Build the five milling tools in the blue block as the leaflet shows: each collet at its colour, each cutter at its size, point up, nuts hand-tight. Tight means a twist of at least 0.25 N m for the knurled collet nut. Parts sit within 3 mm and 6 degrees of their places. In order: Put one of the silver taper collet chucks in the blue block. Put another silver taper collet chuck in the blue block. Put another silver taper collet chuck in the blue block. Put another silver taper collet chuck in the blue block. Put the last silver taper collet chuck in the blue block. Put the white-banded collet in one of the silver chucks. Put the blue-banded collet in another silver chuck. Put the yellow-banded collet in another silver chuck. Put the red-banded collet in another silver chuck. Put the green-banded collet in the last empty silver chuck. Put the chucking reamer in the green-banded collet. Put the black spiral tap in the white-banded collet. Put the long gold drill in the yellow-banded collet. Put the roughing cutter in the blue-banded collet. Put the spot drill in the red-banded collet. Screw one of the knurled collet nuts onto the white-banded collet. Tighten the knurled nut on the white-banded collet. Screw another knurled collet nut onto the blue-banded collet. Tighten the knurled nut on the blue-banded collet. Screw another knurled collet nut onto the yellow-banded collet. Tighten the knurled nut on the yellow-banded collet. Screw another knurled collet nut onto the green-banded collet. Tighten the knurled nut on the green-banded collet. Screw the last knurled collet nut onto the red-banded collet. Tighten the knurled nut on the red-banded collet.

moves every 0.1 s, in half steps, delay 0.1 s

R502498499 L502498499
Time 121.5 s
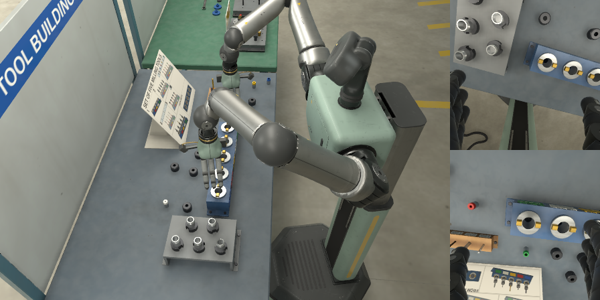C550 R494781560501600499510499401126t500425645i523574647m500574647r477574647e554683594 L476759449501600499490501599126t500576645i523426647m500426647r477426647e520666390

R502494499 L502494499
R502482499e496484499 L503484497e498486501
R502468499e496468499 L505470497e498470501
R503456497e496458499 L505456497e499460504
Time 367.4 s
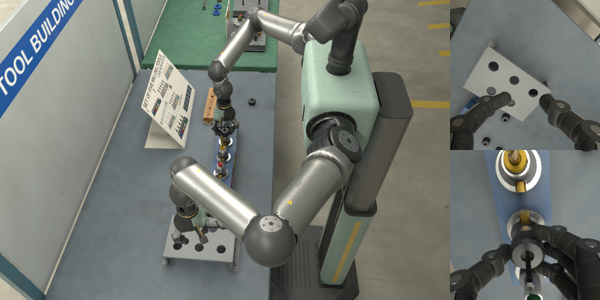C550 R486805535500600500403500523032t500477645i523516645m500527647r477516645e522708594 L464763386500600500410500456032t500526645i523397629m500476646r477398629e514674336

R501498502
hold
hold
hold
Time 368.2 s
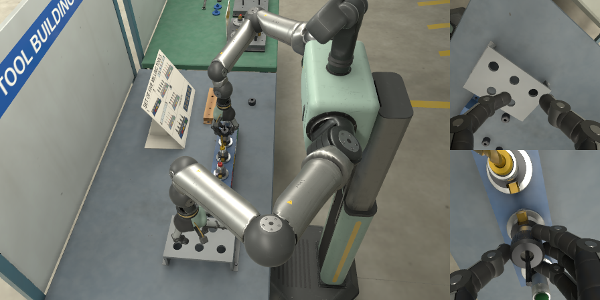C550 R486805535500600500403500522034t500476645i523516645m500528647r477516645e522708594 L464763386500600500410500456032t500526645i523397629m500476646r477398629e514674336

R502500500500440500500t500499500i500501500m500501500r500502500
R502498500500418500500i500502500m500501500
R502498500500404500500t500498500i500503500m500503500r500504500
R502500500500398500500t500493500i500510501m500506500r500510501
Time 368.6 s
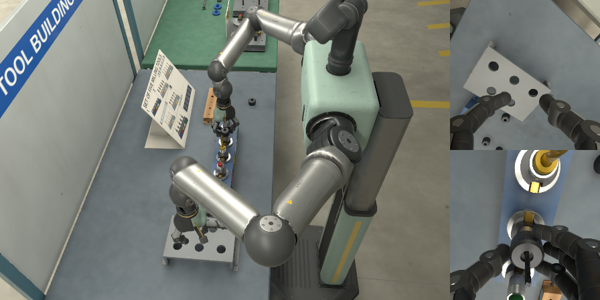C550 R486805535500600500403500475037t500474645i523518645m500529647r477517645e521706594 L464763386500600500410500456032t500526645i523397629m500476646r477398629e514674336

R502500500500398500500t500492499i500511501r500511501e493490496
R502498500500396502500t500494499i500510501m500503499r500510501
R502498499500396502500t500497500m500500499r500506501
R504498499502396500500m500498499e491488496
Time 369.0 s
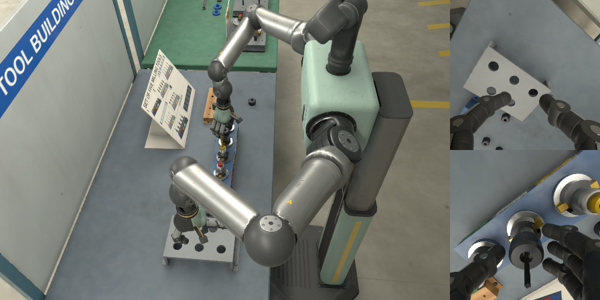C550 R486805535500600500456500410049t500467645i523529646m500533646r477529646e521704594 L464763386500600500410500456032t500526645i523397629m500476646r477398629e514674336

R502498500502396500500m500498500
R502498500500396500500r500501500
R502500499500396500500t500501500
R502498500500396502500m500499500e495488497
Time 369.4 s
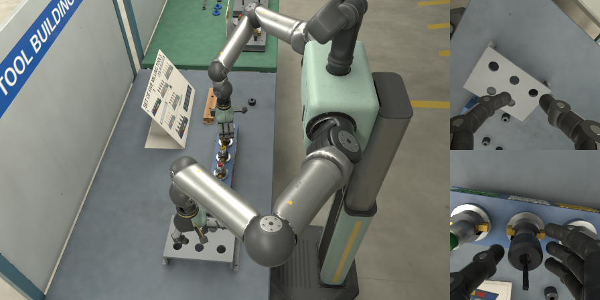C550 R486805535500600500523500403047t500467645i523530646m500532646r477530646e520702593 L464763386500600500410500456032t500526645i523397629m500476646r477398629e514674336

R502498500500396502500
R502498500502396500500
R502500499502396500500e489490493
R502500500500396500500
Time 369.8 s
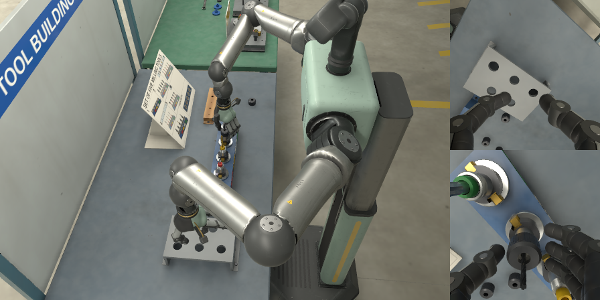C550 R486805535500600500584500446046t500467645i523530646m500531646r477531646e519700593 L464763386500600500410500456032t500526645i523397629m500476646r477398629e514674336

R502498500500396500500
R502498500500396502500e493486494
R502498499500396502500
R502498500502396500500
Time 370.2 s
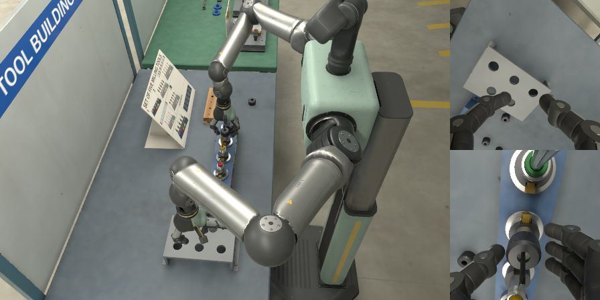C550 R486805535500600500598500521046t500467645i523530646m500531646r477531646e518698592 L464763386500600500410500456032t500526645i523397629m500476646r477398629e514674336

R502500500502394500500
R502500500500394502500
R502498500500396502500e493482494
R504498501502398500500
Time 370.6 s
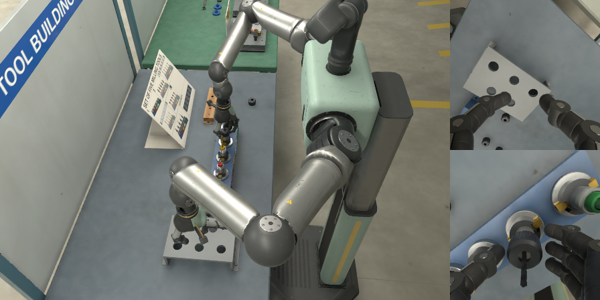C550 R486805535500600500554500584046t500467645i523530646m500531646r477531646e517696591 L464763386500600500410500456032t500526645i523397629m500476646r477398629e514674336

R502498499502398500500
R502498499500396500500
R502498500500396500500
R502500500500400500500
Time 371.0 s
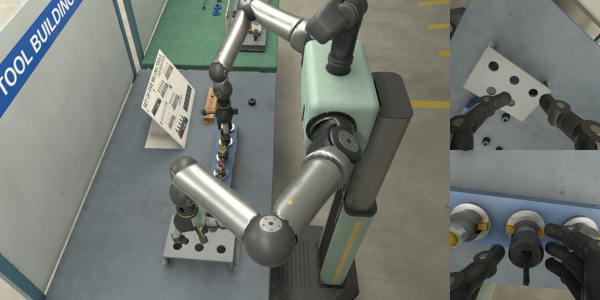C550 R486805535500600500480500598046t500467645i523530646m500531646r477531646e515693590 L464763386500600500410500456032t500526645i523397629m500476646r477398629e514674336

R502500500500416500500e493486494
R502498500500440502500
R502498500500468502500
hold
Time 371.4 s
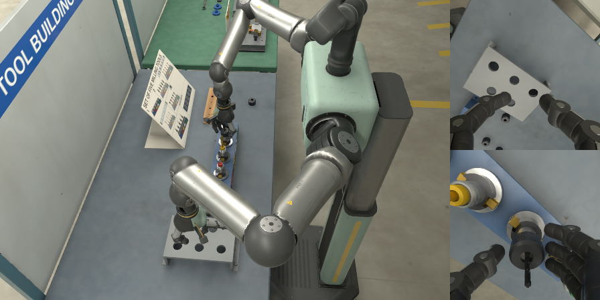C550 R486805535500600500432500573046t500467645i523530646m500531646r477531646e514690589 L464763386500600500410500456032t500526645i523397629m500476646r477398629e514674336

R502498500500498500500
hold
hold
R501500502500502500500t500502500i500499500m500499500r500499500
Rt500506500i500495500m500495500r500495500
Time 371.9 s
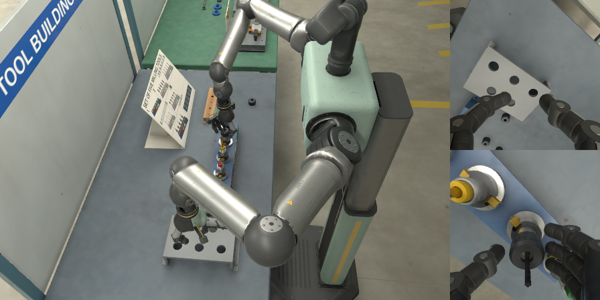C550 R486805535500600500430500572046t500467645i523530646m500531646r477531646e514690589 L464763386500600500410500456032t500526645i523397629m500476646r477398629e514674336

R501498502500504500500t500509500i500492500m500492500r500492500
R502498500500512500500t500505500i500496500m500490500r500495500
R502498500500532500500t500505500i500496500m500495500r500495500
R502500500500556500500t500501500i500499500m500499500r500499500
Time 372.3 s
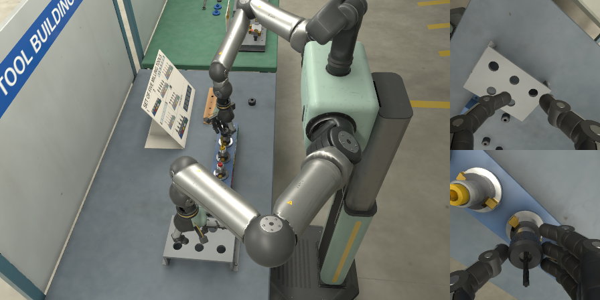C550 R486805536500600500439500580035t500473645i523524646m500526647r477524646e515691589 L464763386500600500410500456032t500526645i523397629m500476646r477398629e514674336

R502500500500582500500t500506498i500498500m500498499r500498500
R502500500500600500500t500511496i500496499m500495498r500497499e501510502 Le496500501
R502498500500608500500t500514496i500495499m500492498r500495499
R501498502498610500500t500513496
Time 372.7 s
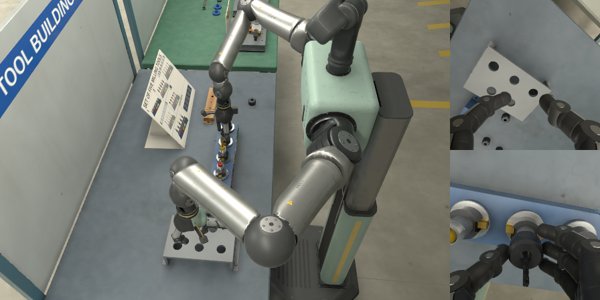C550 R486805535500600500504500600033t500476644i523521646m500527647r477521646e515693590 L464763386500600500410500456032t500526645i523397629m500476646r477398629e514674335

R503498503498610500500i500496499m500490498r500496499
R503498503500608500500m500489497e501508502
R503500503500608500500t500512496m500488497
R503500503500608500500
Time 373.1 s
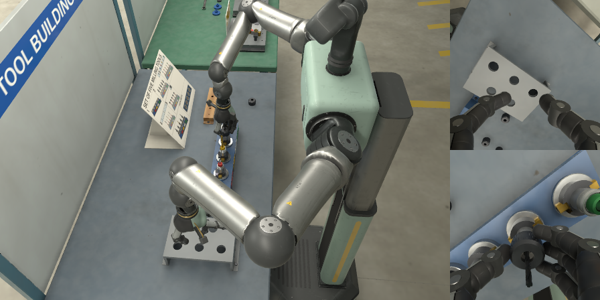C550 R485805535500600500575500566033t500476644i523517645m500527647r477518645e517696591 L464763386500600500410500456032t500526645i523397629m500476646r477398629e514675335

R505498503498610500500t500512497i500499500r500499500
R505498503498608500500e505510503
R505500503499606498500
R506500501500610498500
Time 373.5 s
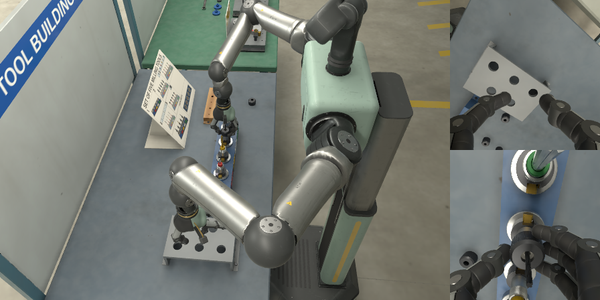C550 R485805536499600500600501501033t500477645i523517645m500527647r477517645e518698592 L464763386500600500410500456032t500526645i523397629m500476646r477398629e514675335

R506500501500610498500e500510500
R506500501498608500500
R506498501498608500500
R506498499500610500500
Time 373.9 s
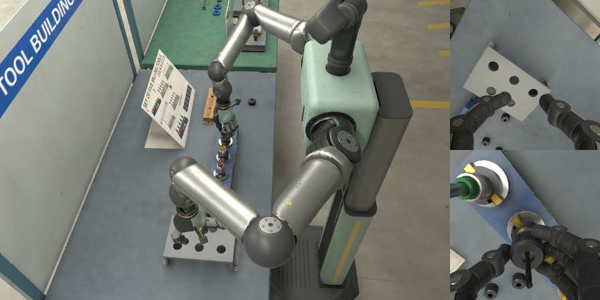C550 R485805536500600500569500427033t500477645i523517645m500527647r477517645e519700593 L464763386500600500410500456032t500526645i523397629m500476646r477398629e514675335

R506500499500608500500e499508498
R504500499498606500500
R504498499498608500500
R504498499499608498500
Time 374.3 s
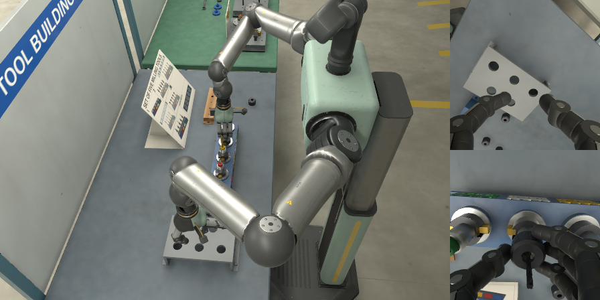C550 R486805536499600500495500400033t500477645i523517645m500528647r477517645e520703593 L464763386500600500410500456032t500526645i523397629m500476646r477398629e514674336

R504498499498610500500e499504498
R502498499500610500500
R502498499500608500500
R500498500500610500500
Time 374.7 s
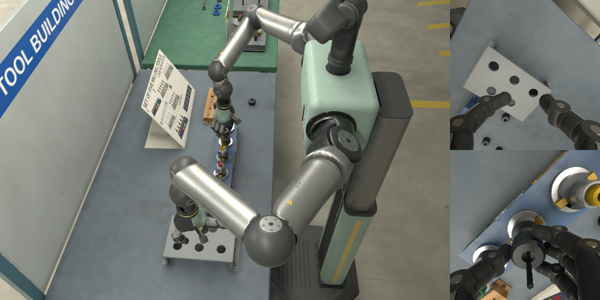C550 R486805536500600500424500435033t500477645i523517645m500528647r477517645e521704594 L464763386500600500410500456032t500526645i523397629m500476646r477398629e514674336

R500498500500608500500
R500498502500606500500e499506498
R500498502500586500500
R500498502500562500500
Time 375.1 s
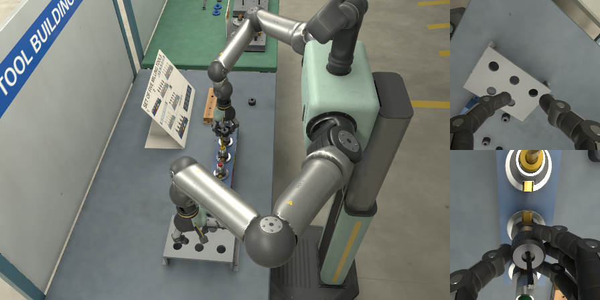C550 R486805535500600500400500507033t500477645i523517645m500528647r477517645e522707594 L464763386500600500410500456032t500526645i523397629m500476646r477398629e514674336

R501500502500534500500
hold
hold
Rt500508498m500489498
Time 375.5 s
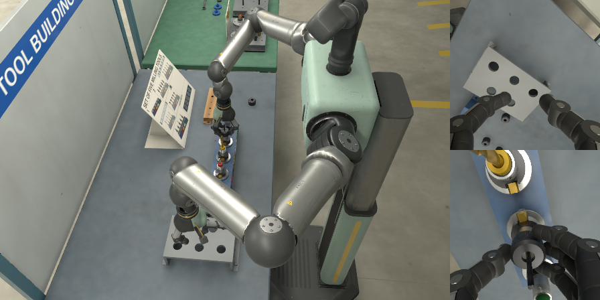C550 R486805535500600500404500528033t500477645i523517645m500528647r477517645e522708594 L464763386500600500410500456032t500526645i523397629m500476646r477398629e513674336

R500498502500494502500t500503499m500496499
R500498502500480502500t500499500i500501500m500501500
R501500502500464500500r500501500
R501500502500438500500i500502500m500501500r500502500
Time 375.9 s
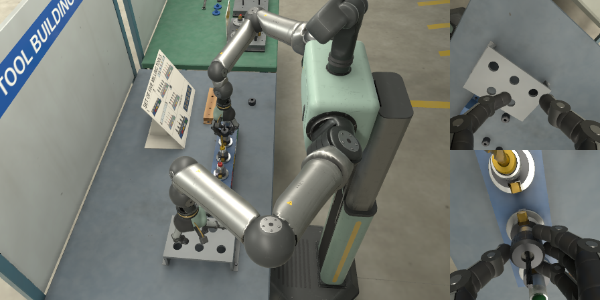C550 R486805535500600500402500519035t500475645i523517645m500528647r477517645e522708594 L464763386500600500410500456032t500526645i523397629m500476646r477398629e513674336

R500498502500416500500t500500499m500502500e494488499
R502498500502402500500t500498500i500503500m500504500r500504500
R502498500502398500500t500493500i500509501m500506500r500509501
R502500500500396500500t500491499i500511501r500511501
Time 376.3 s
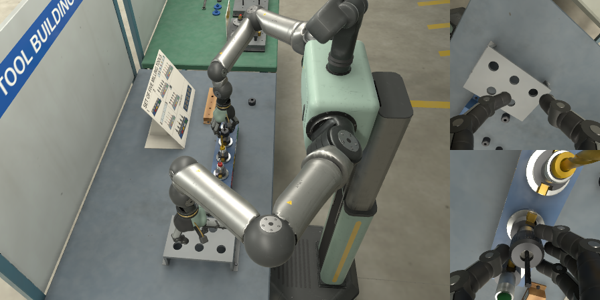C550 R486805536500600500410500457039t500474645i523520645m500531647r477520645e521706593 L464763386500600500410500456032t500526645i523397629m500476646r477398629e513674336

R502498500500396500500t500493500m500503499r500509501e494488499
R502498500500396500500t500497500m500500499r500506501
R502498499500396500500i500503501m500498500
R504500501500396500500m500497500e495492497
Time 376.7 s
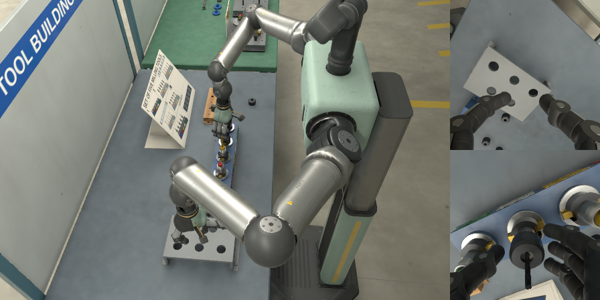C550 R486805536500600500466500406049t500467645i523529646m500534646r477530646e520704593 L464763386500600500410500456032t500526645i523397629m500476646r477398629e514675336

R502498500500396502500
R502498500500396502500m500498500
R504500501502398500500e491486496
R502498500502396500500
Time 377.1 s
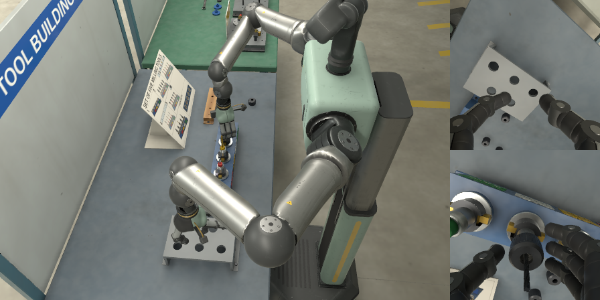C550 R486805536500600500550500413047t500467645i523531647m500531647r477530647e520701593 L464763386500600500410500456032t500526645i523397629m500476646r477398629e514674336

R500498498500396500500
R502500499500396500500
R502500500500396502500e493490494
R502498500500396502500
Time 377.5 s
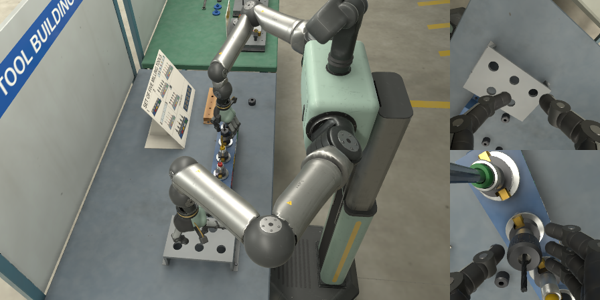C550 R486806536500600500594500465046t500467645i523531647m500531647r477530647e519700592 L464763386500600500410500456032t500526645i523397629m500476646r477398629e514674336

R502498499502398500500
R504498499502396500500e491490494
R502498500500396500500
R502498500500396500500e491484494
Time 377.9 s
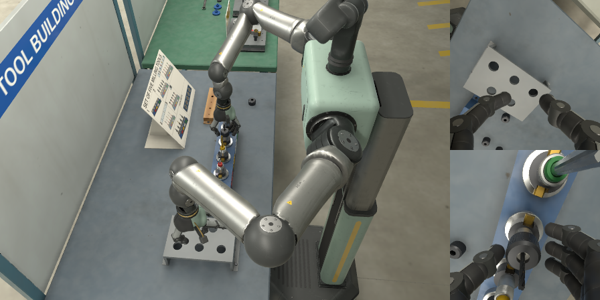C550 R486805536500600500592500540046t500467645i523531647m500531647r477530647e517698592 L464763386500600500410500456032t500526645i523397629m500476646r477398629e514674336

R502500500500396502500
R502498500500396502500
R502498500500396500500
R502498499502396500500e490482491
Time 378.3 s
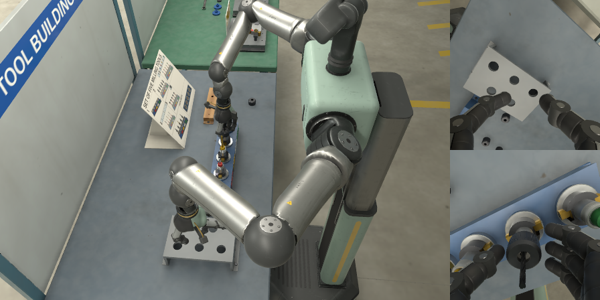C550 R486805536500600500537500593046t500467645i523531647m500531647r477530647e517695591 L464763386500600500410500456032t500526645i523397629m500476646r477398629e514674336

R502498499501400502500
R502500500500418500500
R502500500500440500500
R502498500500468500500
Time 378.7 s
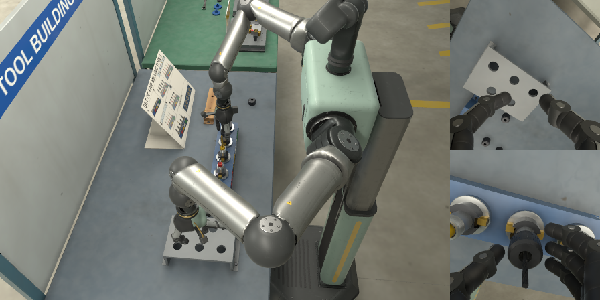C550 R486805536500600500471500596046t500467645i523531647m500531647r477530647e515692590 L464763386500600500410500456032t500526645i523397629m500476646r477398629e513674336

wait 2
R502500500500500500500t500502500i500498500m500498500r500498500
Rt500505500i500494500m500495500r500495500
R502498500500502500500t500508500i500491500m500491500r500492500
R502498500500510500500t500511500i500489500m500489500r500489500
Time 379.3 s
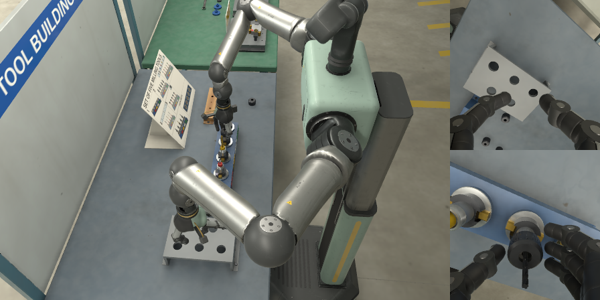C550 R486805536500600500462500593043t500468645i523529647m500530647r477529647e515692590 L464763386500600500410500456032t500526645i523397629m500476646r477398629e514674336

R502498500500534502500t500512500i500489500m500488500r500489500
R504500501500558500500t500499500i500494500m500501500r500495500
R504500501500582500500i500495500m500501499r500495500e500508502
R501500502498600500500t500514495i500495498m500490497r500495498
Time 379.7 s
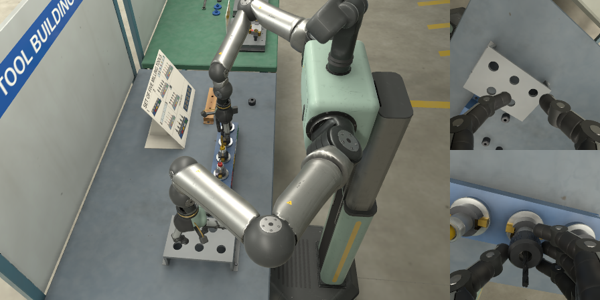C550 R486805535500600500485500599034t500474646i523518647m500526648r477518647e515693590 L464763386500600500410500456032t500526645i523397629m500476646r477398629e514674336

R501500502498608500500t500528489i500489495m500483495r500489496
R503500503500608500500t500536483i500485493m500478493r500485494
R503500503500610500500t500533484m500477492r500489495e500508500
R503500503500608500500m500474491r500493497
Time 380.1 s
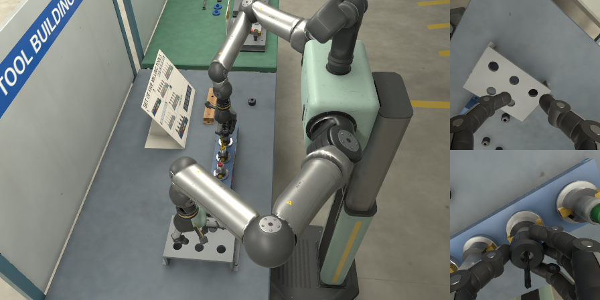C550 R486805535500600500567500575031t500478644i523513645m500526647r477509644e517696591 L464763386500600500410500456032t500526645i523397629m500476646r477398629e514675335

R505500503500608498500r500495498
R505500503499610498500
R505500503498610500500
R505500503500610500500e503508503
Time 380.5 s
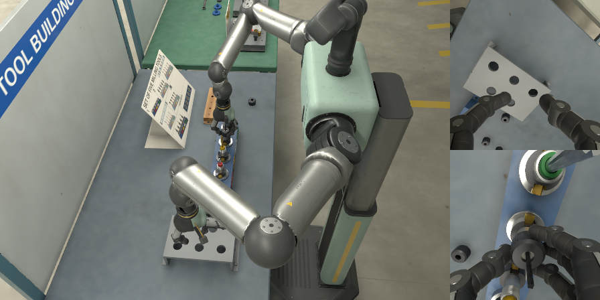C550 R485805535500600500599500513031t500478644i523513645m500526647r477509644e518698592 L464763386500600500410500456032t500526645i523397629m500476646r477398629e514675335

R506500501500610500500
R506500501500608500500
R506500501498608500500
R506500501498610500500e502506500
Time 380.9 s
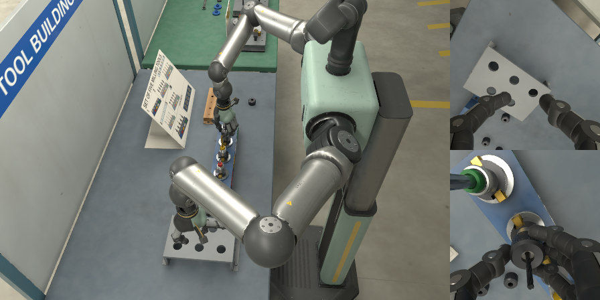C550 R485805536499600500577501437031t500478644i523513645m500527647r477509644e519701593 L464763386500600500410500456032t500526645i523397629m500476646r477398629e514675335

R504500501500610498500
R504500499500608498500
R504500499500608500500
R504498501500608500500
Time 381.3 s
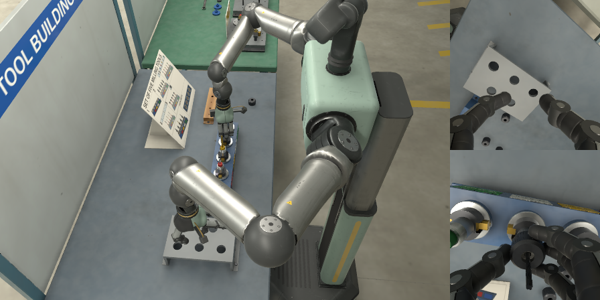C550 R486806536500600500506500400031t500478644i523513645m500527647r477509644e520703593 L464763386500600500410500456032t500526645i523397629m500476646r477398629e514674335

R504498501500608500500e502510500
R504498501500610500500
R502498500500610500500e500506500
R502498500500612500500t500530485m500472490
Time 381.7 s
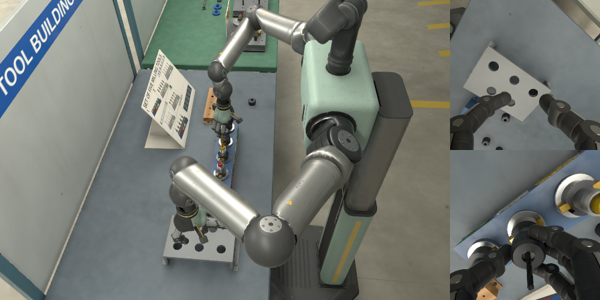C550 R486806536500600500426500433031t500478644i523513645m500528647r477510644e521706594 L464763386500600500410500456032t500526645i523397629m500476646r477398629e514675335

R500498500500612500500
R500498502500608500500t500529486i500496498m500471489r500488495
R497498503500592500500i500501500m500469489r500486494e500502500
R497498505500566500500i500506503r500483492
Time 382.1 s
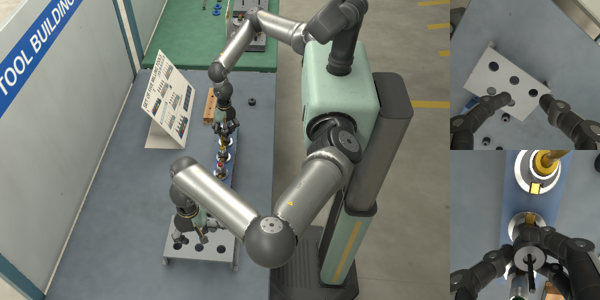C550 R486806535500600500400500496031t500480644i523503641m500528647r477515646e522708594 L464763386500600500410500456032t500526645i523397629m500476646r477398629e514675335

R497498505500536502500i500509504
R497498505500516502500
Ri500511504m500468488
hold
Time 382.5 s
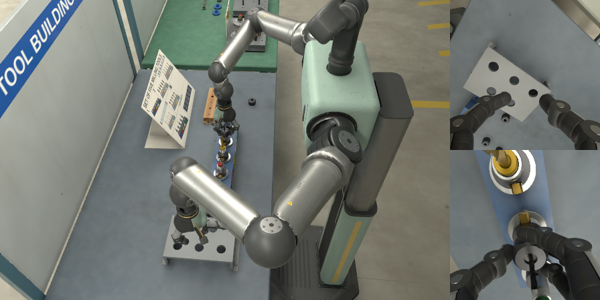C550 R487806535500600500403500525031t500480644i523501641m500529648r477515645e522708593 L464763386500600500410500456032t500526645i523397629m500476646r477398629e513674336

Rt500522491i500508504m500476493r500487495
R496496507t500508497i500503501m500491498r500495498
Rt500499500i500501500m500500501r500501500
R496496507m500501500
R499494506
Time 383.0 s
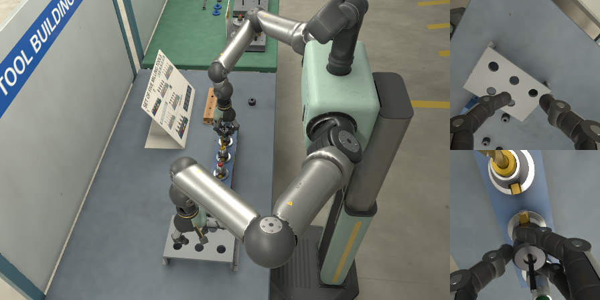C550 R486806535500600500403500526035t500478644i523500641m500530648r477516646e522708594 L464763386500600500410500456032t500526645i523397629m500476646r477398629e513674336

R499494506t500500499i500504501m500501500r500501500
R499488506500498500500t500498499i500507501m500503499r500502499
R499468506500486500500t500493500i500517503m500506499r500510500e497474503
R499444504500470502500t500487501i500525505m500508499r500516500e497452505
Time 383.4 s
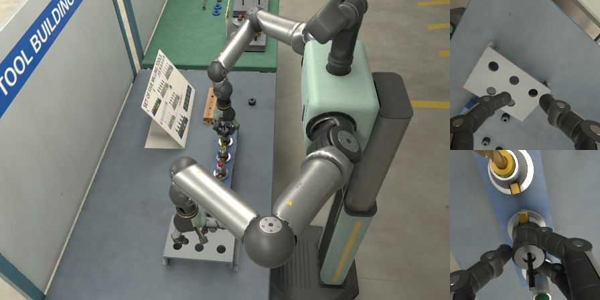C550 R486803535500600500403500523041t500475644i523504641m500533647r477520645e522706594 L464763386500600500410500456032t500526645i523397629m500476646r477398629e513674336

R500420500500448502500t500484501i500534505m500507499r500516501e491420502
R497410489500430500500t500490501i500525503m500503499r500510501e481398491
R481436458500418500500t500497500i500512501e454416462
R464474428500412500500t500501500m500498500r500501500e430456440
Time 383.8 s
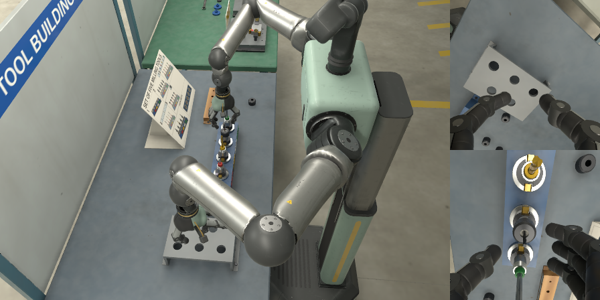C550 R484787532499600500403499476059t500463645i523535646m500539646r477534647e517688591 L464763386500600500410500456032t500526645i523397629m500476646r477398629e513674336

R457504415500408500500m500497500e421486425
R457522415500406500500m500497500
R462530421500406500500m500497500
R465528424500406502500m500497500
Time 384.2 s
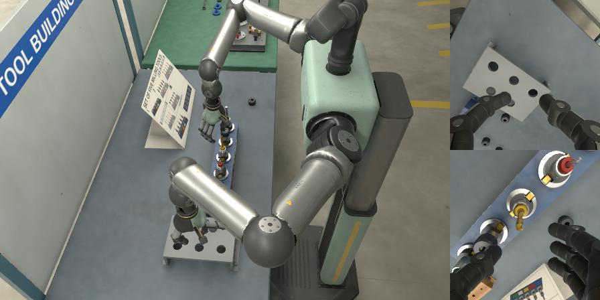C550 R476790516500600500435500424055t500464645i523535646m500537646r477534646e505686579 L463763386500600500410500456032t500526645i523397629m500476646r477398629e513674336

R466528428500408502500
R466528428500406502500
R466528428500406502500
R464528428500406502500
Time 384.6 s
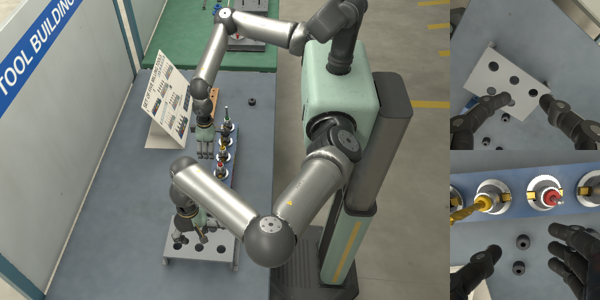C550 R467797498501600500508500400053t500464645i523535646m500534647r477534646e492690558 L464763386500600500410500456032t500526645i523397629m500476646r477398629e514674335

R463528425500406502500
R463530423500406502500e472506405
R463532423500406502500e477504398 Le497498503
R462532421500406502500e481506392
